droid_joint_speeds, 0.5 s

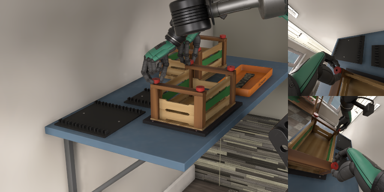R joints 75 44 -90 80 109 -51 -52, 519 -131 155, -1 0 -100, 25 97 0, 19, tips 14 30 123, 24 64 124, 6 64 125, -9 40 61, -20 39 55. L joints 78 30 -96 94 42 -91 113, 520 120 156, 0 0 -100, -73 -69 0, 18, tips 15 -30 124, 24 -62 126, 5 -63 125, -10 -40 62, -21 -39 56. Torso joints 354. Base. Camera -284 1435 667, 51 -79 -35, -84 -54 -3

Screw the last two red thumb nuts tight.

[0.18, 0.16, -0.31, 0.58, -1.52, 0.30, 2.58, 0.96, 0.000, 0.000, 0.000, 0.000, 0.000, 0.000, 0.000, -0.002, -0.001, -0.001, 0.001, -0.005, -0.002, 0.002, -0.004, 0.10, 0.42, -0.14, 0.30, -0.07, 0.92, -1.08, 0.97, -0.002, 0.009, 0.005, 0.001, -0.004, 0.001, 0.001, -0.004, 0.002, 0.000, -0.001, -0.006, -0.001, 0.000, -0.003, -0.002, 0.000, 0.000, 0.000]
